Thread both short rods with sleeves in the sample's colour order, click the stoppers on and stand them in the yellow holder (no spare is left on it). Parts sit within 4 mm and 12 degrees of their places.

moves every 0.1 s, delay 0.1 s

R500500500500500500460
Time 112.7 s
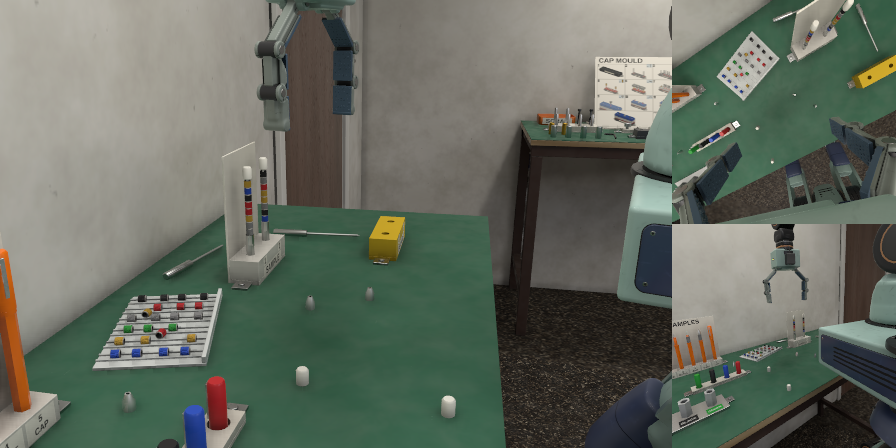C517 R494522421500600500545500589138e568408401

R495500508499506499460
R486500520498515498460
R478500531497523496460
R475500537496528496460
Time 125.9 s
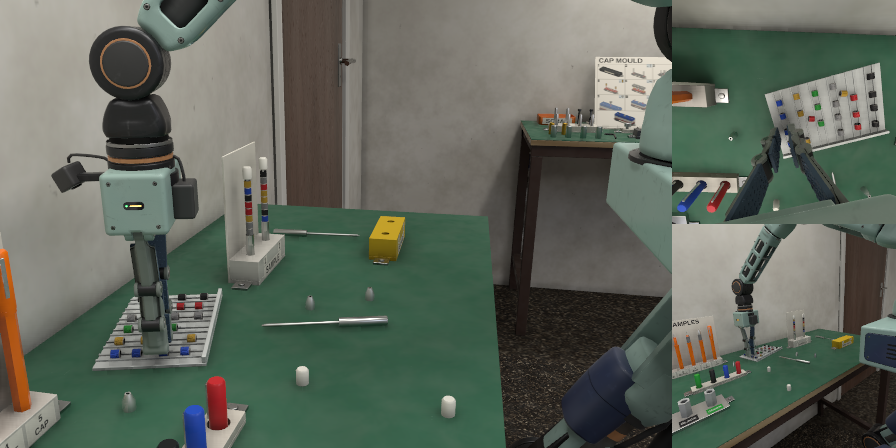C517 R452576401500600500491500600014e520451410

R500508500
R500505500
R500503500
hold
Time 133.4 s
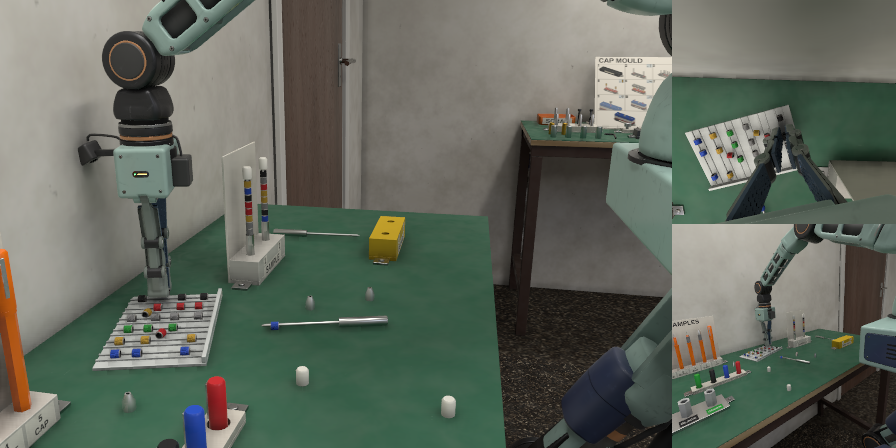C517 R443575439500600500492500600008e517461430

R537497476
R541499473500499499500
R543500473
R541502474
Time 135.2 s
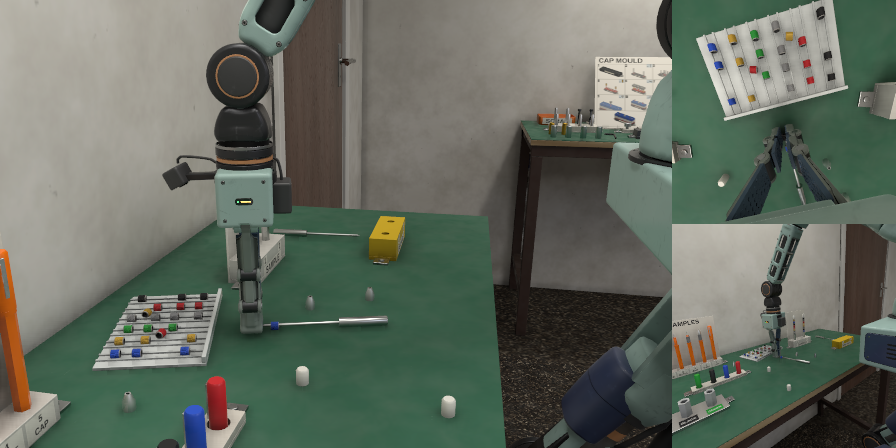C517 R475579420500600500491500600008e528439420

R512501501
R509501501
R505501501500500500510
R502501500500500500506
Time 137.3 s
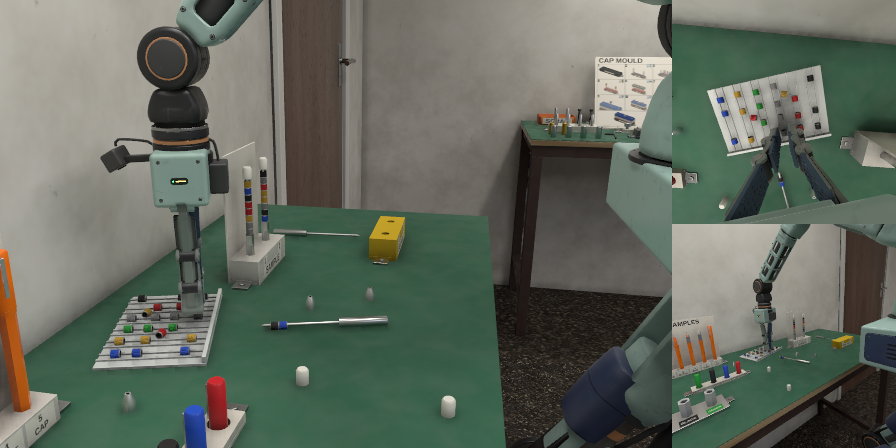C517 R456575425500600500486500599014e523448424

hold
hold
R500505499500503500500
R500509499500506500500
R500509499500505500500
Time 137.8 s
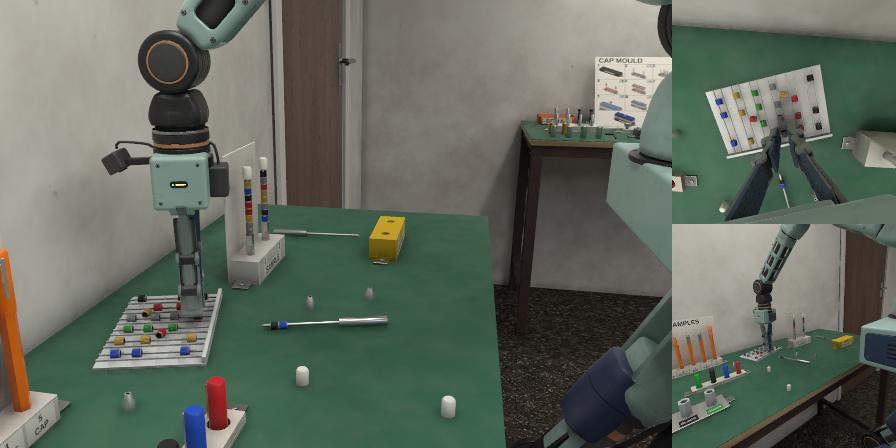C517 R456576425500600500488500599014e523448424

R499505500
R500502500
R500502500
hold
R500502500500500500486
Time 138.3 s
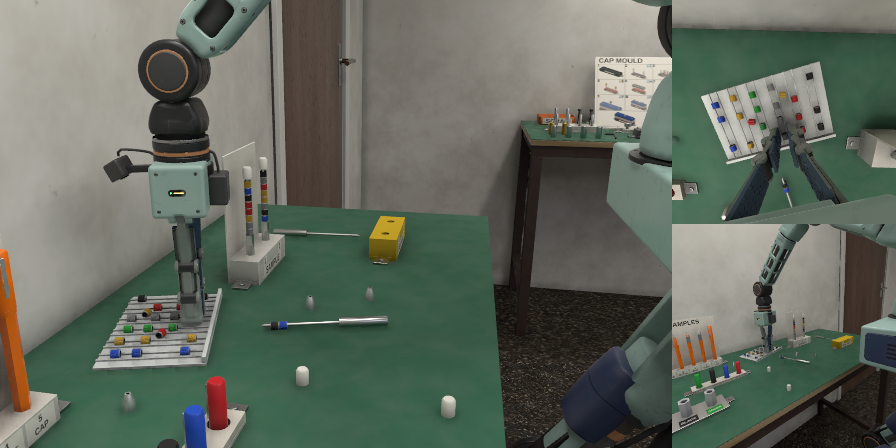C517 R456578425500600500492500600014e522449423

hold
hold
hold
hold
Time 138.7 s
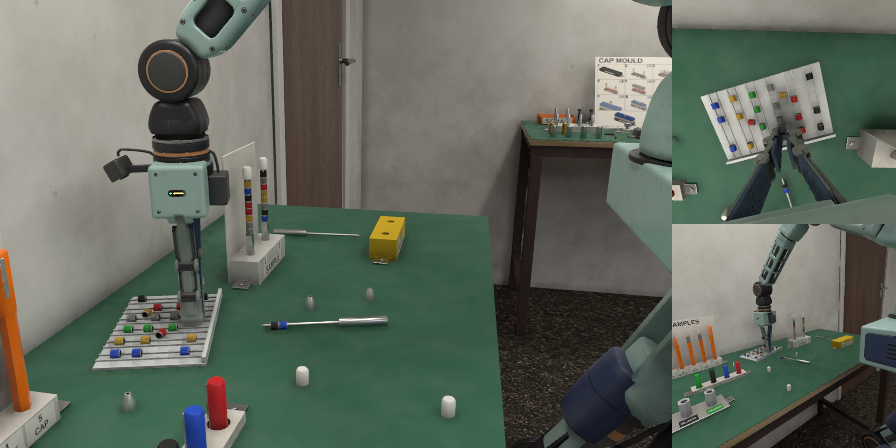C517 R456578425500600500492500600009e522449423

hold
R500501500
R500494500
R502487499
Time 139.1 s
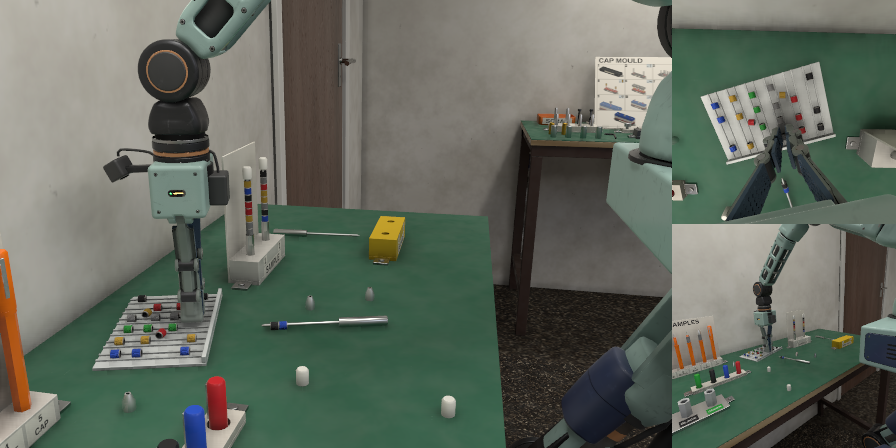C517 R456578425500600500492500600008e522449423

R512488496500499500500
R523494493
R530499490
R532502489
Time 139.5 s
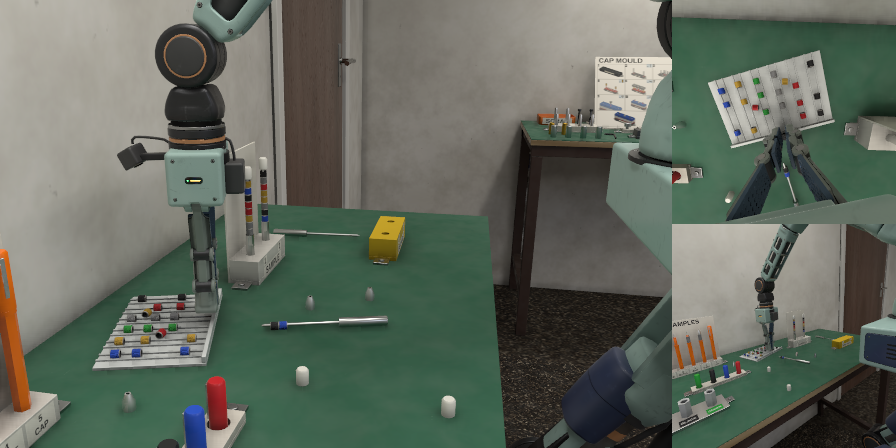C517 R461574423499600500491500600008e525443422

R524507492500499499500
R513511495
R506509498
R503505499
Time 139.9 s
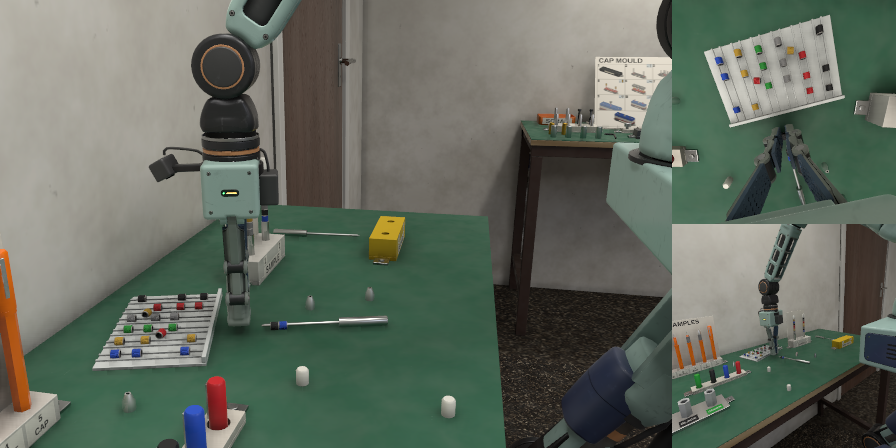C517 R472577420500600500490500600008e528439420

hold
hold
hold
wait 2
R505502500
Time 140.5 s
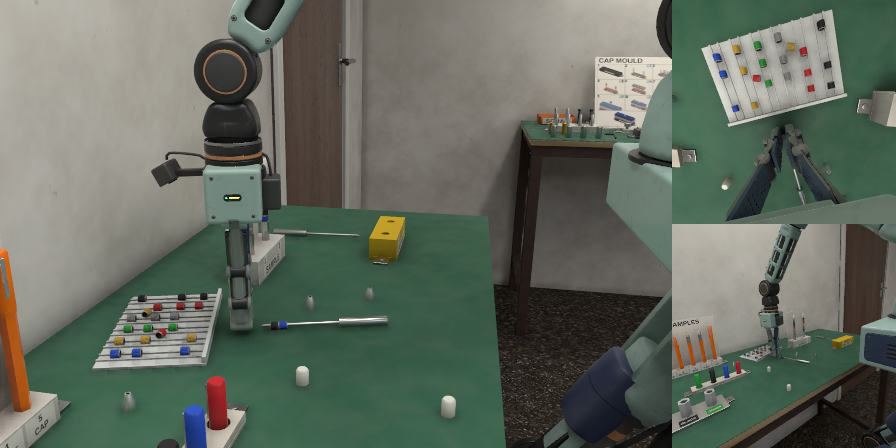C517 R472578420500600500491500600008e528440420

R510504501
R512503501
R512501501
R512500501
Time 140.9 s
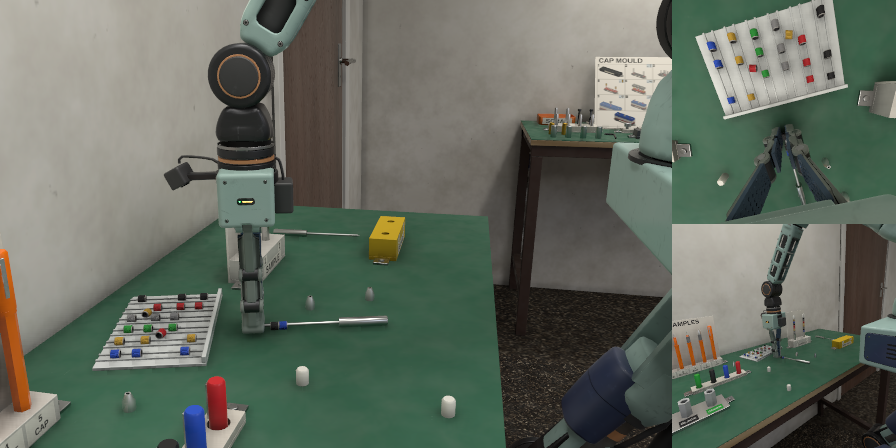C517 R476579420500600500490500600008e529439420

R511500501
R508500501
R505500501500500500510
R501500500500500500506
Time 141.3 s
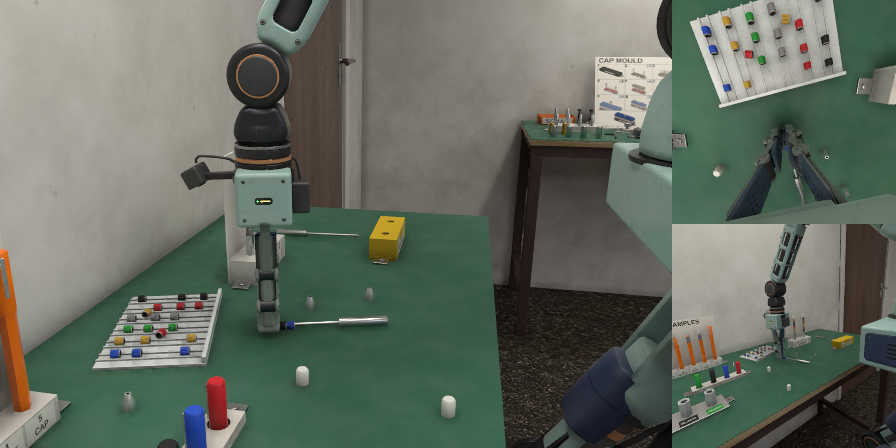C517 R480579420500600500491500600008e530437421

R500500500
hold
hold
hold
R500493500
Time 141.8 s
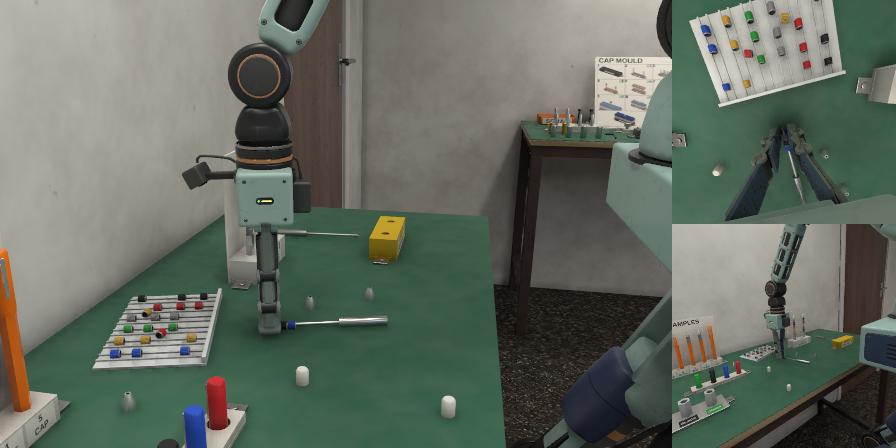C517 R480579420500600500491500600014e530437421

R498486499
R486486493500501500500
R472492487
R461498483500501500500
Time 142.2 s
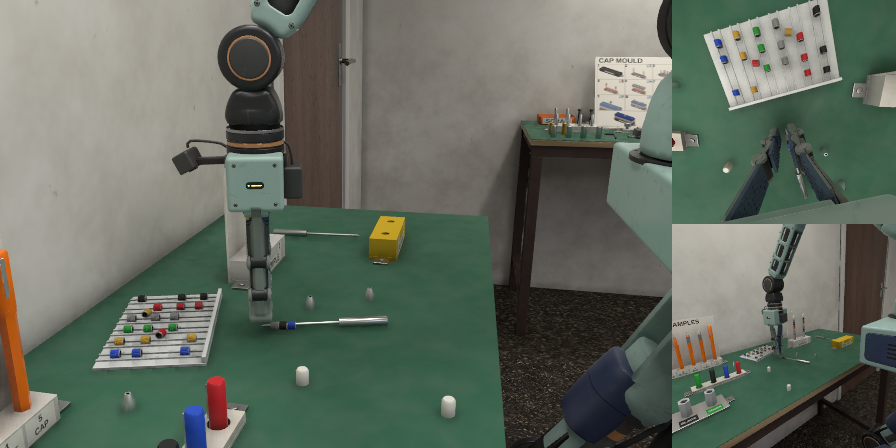C517 R476574418500600500491500600014e532435420

R459500482500502500500
R465502484
R474504489
R485503494
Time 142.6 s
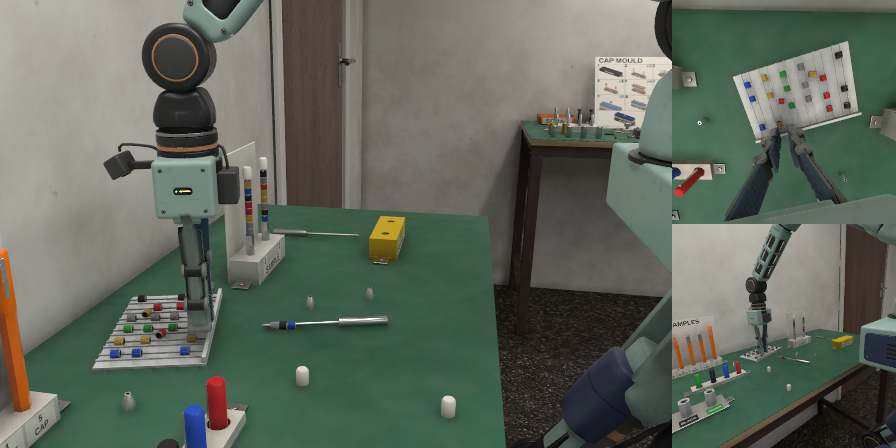C517 R460575411501600500493500600014e525443416

R494502497
R499500499
R500500500
hold
hold
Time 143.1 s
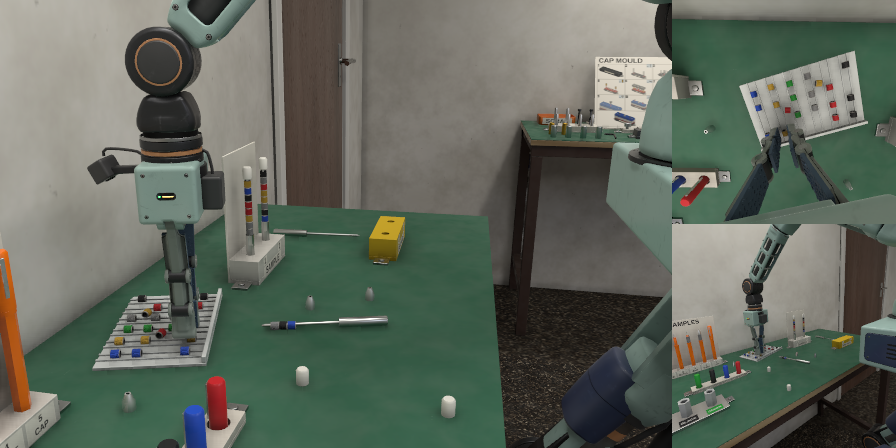C517 R458575410500600500493500600014e523446415

hold
R499504500500499500500
R499508500500497500500
R500509500
R500506500
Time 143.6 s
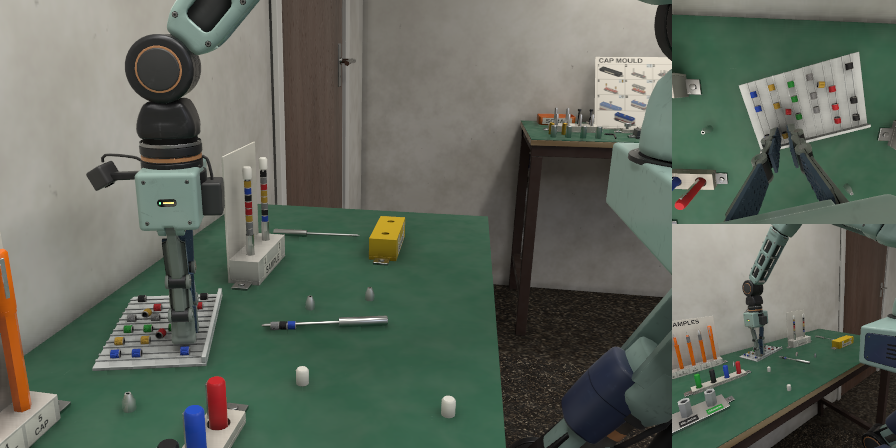C517 R458577410500600500490500600014e522448415

R500503500
hold
R500502500500500500486
hold
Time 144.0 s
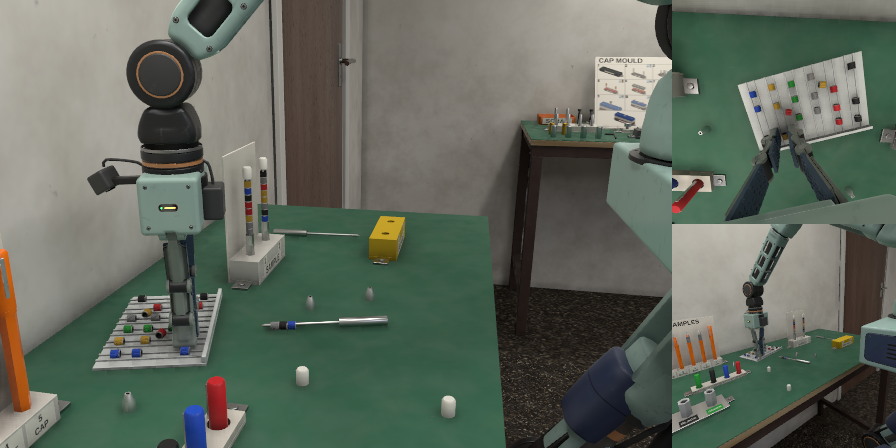C517 R458578410500600500490500600014e522448415

hold
hold
hold
hold
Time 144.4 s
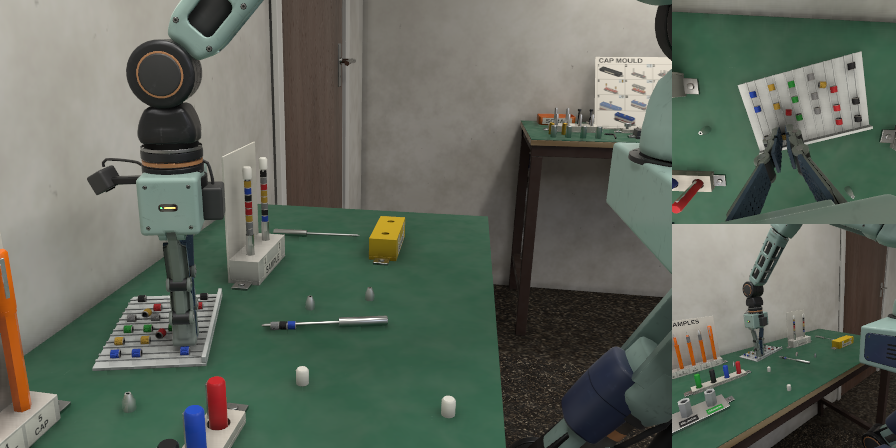C517 R458578410500600500490500600008e522448415

R500500500
R500494500
R502487501
R511487507
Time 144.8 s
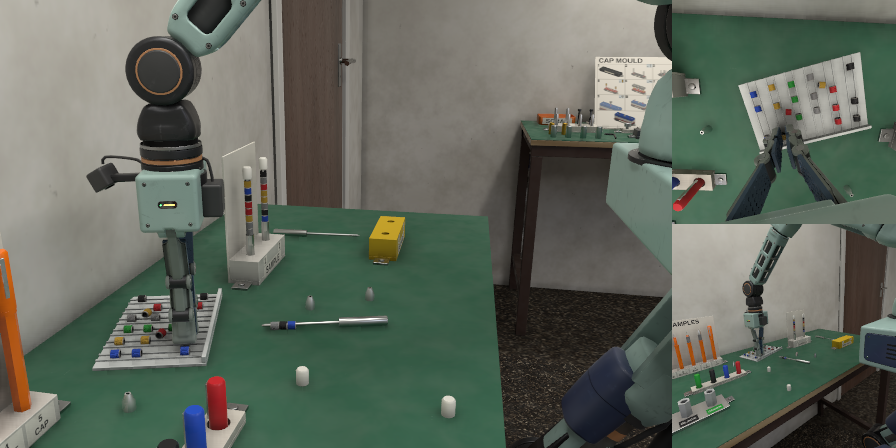C517 R457577410500600500490500600008e522448415

R520494513
R527499518
R529502518
R522507514
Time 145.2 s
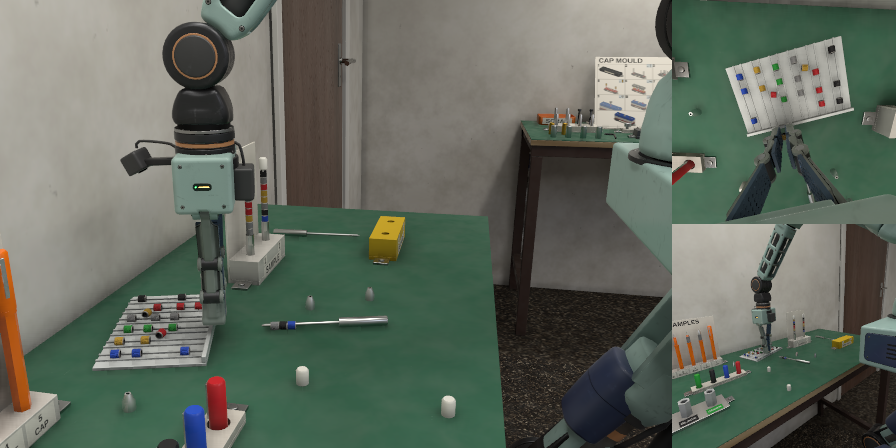C517 R467574416499600500490500600008e527441418

R513511508
R506510504
R502505502
hold
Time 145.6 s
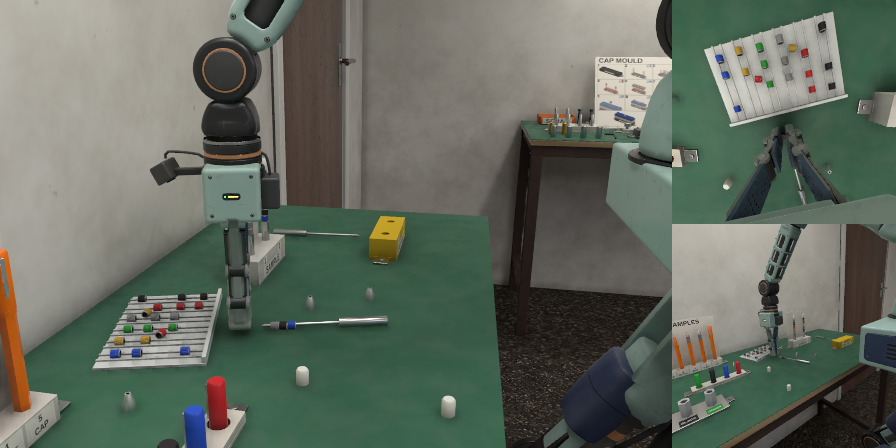C517 R472578419500600500490500600008e528440420

hold
R501500500
hold
R500500500
hold
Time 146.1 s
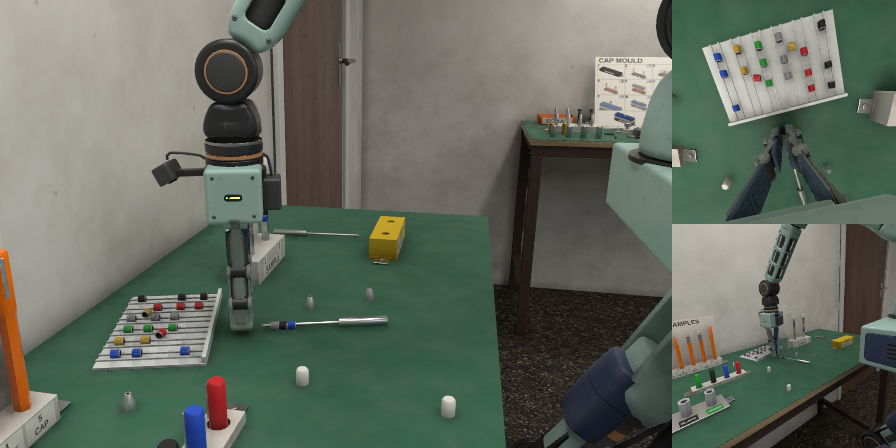C517 R472578419500600500490500600008e528440420

hold
hold
R505502500
R509504501
R512503502
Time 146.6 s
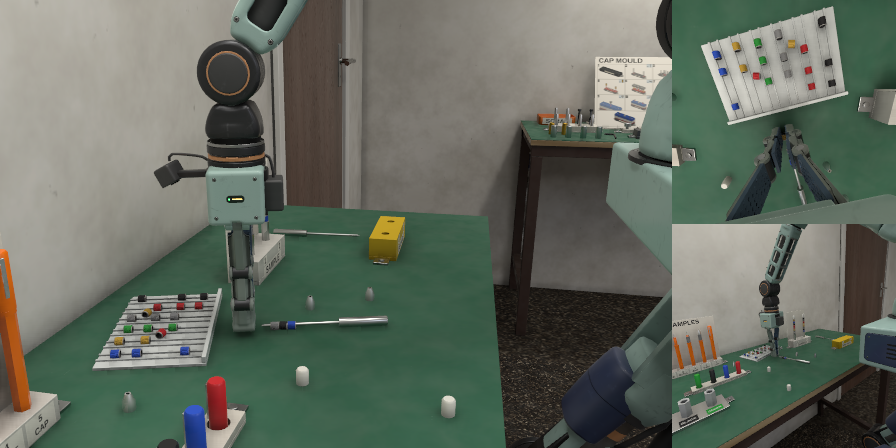C517 R473578419500600500490500600008e528440420

R512501502
R512500501
R511500501
R508500501
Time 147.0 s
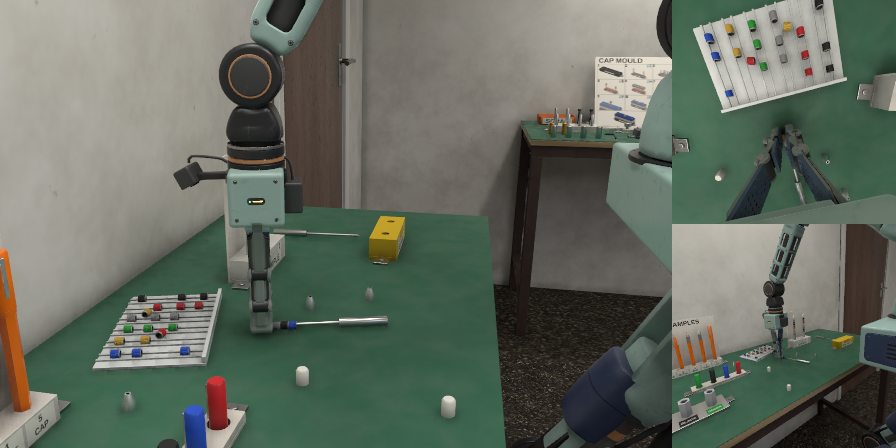C517 R479579420500600500490500600008e530438420

R504500500500500500510
R502500500500500500506
hold
R500500500
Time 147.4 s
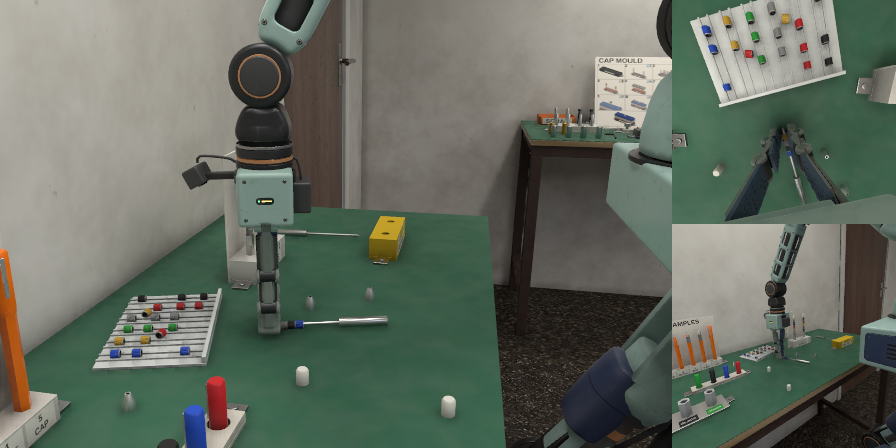C517 R480579420500600500490500600014e530436421

hold
hold
R500492500
R498486499
R485487496
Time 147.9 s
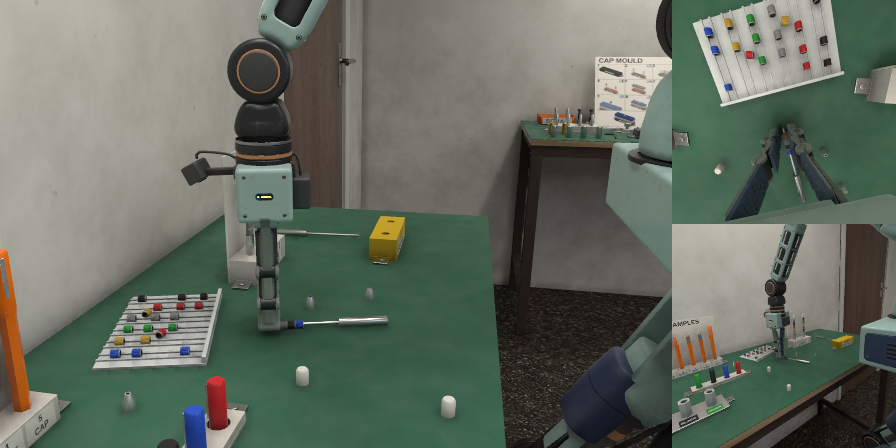C517 R480577420500600500490500600014e531436421

R471492492
R461497489
R457499488500501500500
R454500487
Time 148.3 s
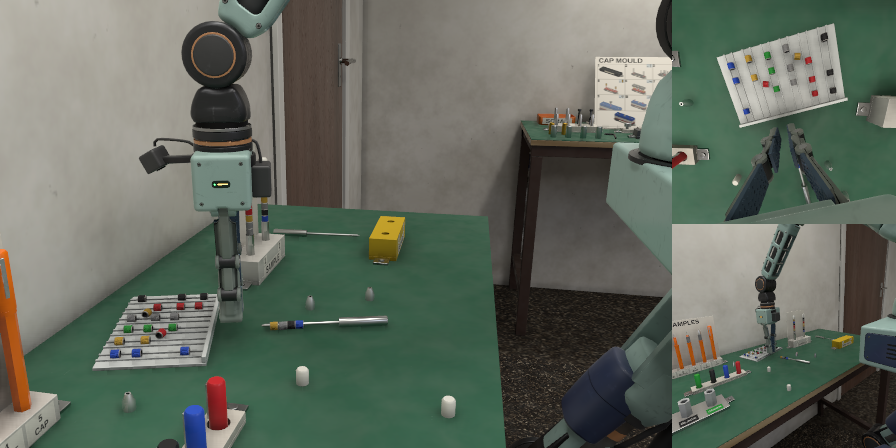C517 R470574417500600500490500600014e529438419

R455500487
R455500488
R457501488
R464503490
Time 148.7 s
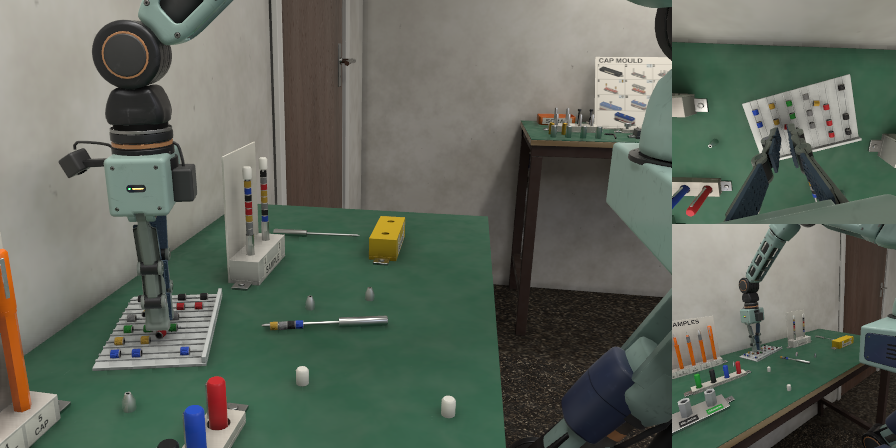C517 R448574411501600500491500600014e520451416

R473504493
R484503496
R493502498
hold
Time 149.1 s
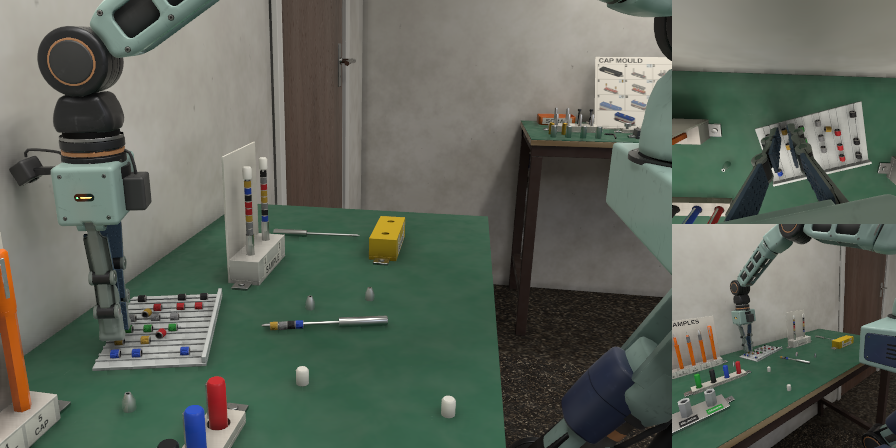C517 R438575408500600500491500600014e515463414

R499500500
hold
hold
hold
R500504500
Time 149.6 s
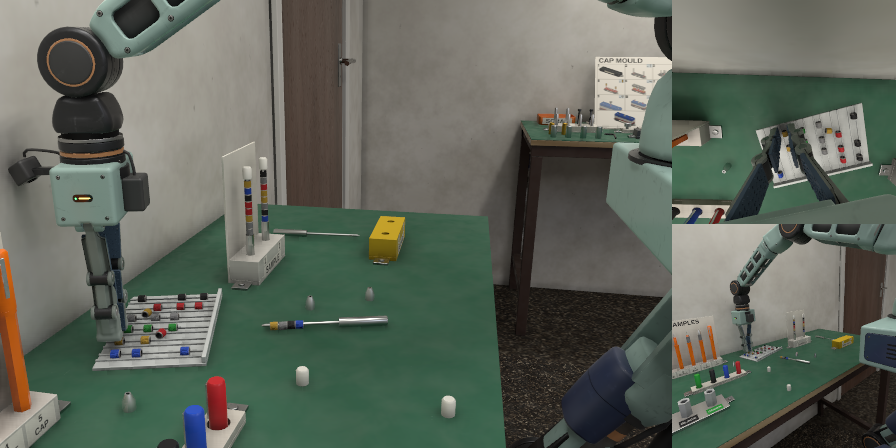C517 R437575408500600500491500600014e515463413

R499508500
R499509500
R500505500
R500502500
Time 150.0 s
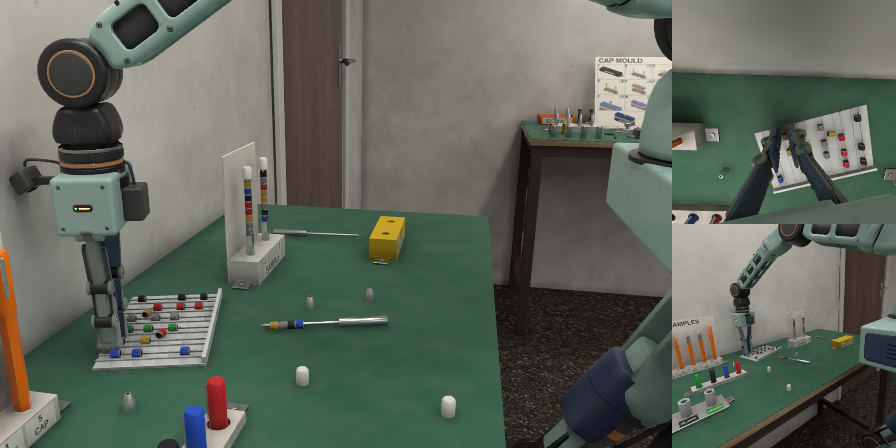C517 R437578408500600500491500600014e514465413

hold
R500501500500500500486
hold
hold
hold
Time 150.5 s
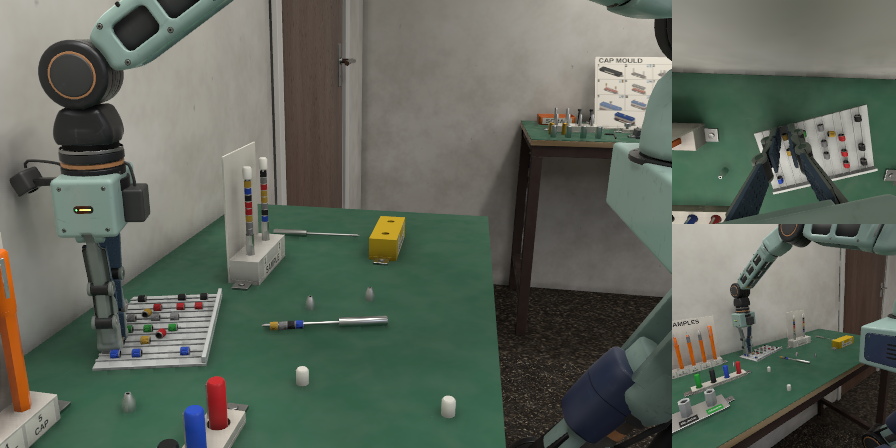C517 R437578408500600500491500600010e514465413

hold
hold
R500500500
R500494500
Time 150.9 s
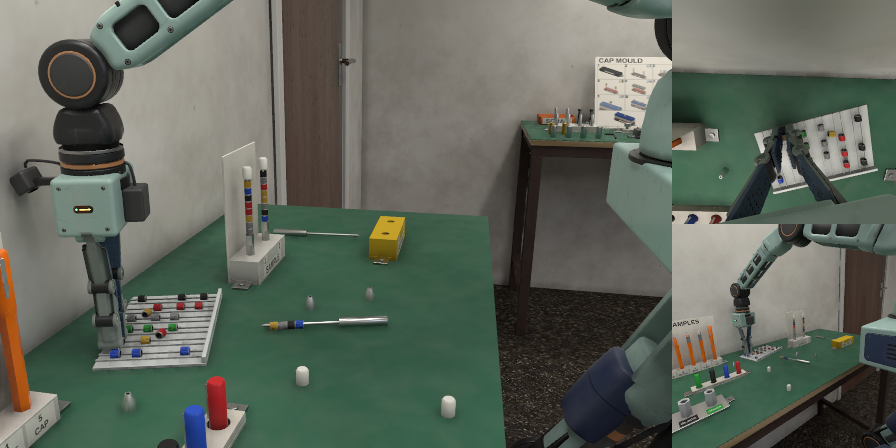C517 R437578408500600500491500600008e514465413

R503487501
R517487505
R533493511
R543498515
